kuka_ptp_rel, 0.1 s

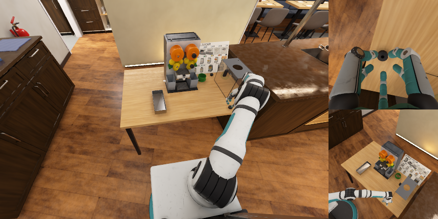R joints 42 66 51 0 63 -10, 593 -484 62, 1 0 -100, 84 -54 0, 52, tips 0 -34 147, 32 -11 147, 20 27 146, -20 28 147, -33 -11 147. Torso joints 603. Base. Head -9 52. Camera 17 173 823, 61 -9 -78, -15 -99 0

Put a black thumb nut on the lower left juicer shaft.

PTP_REL {A1 0.02, A2 0.38, A3 0.41, A4 0.08, A5 -0.97, A6 0.91}
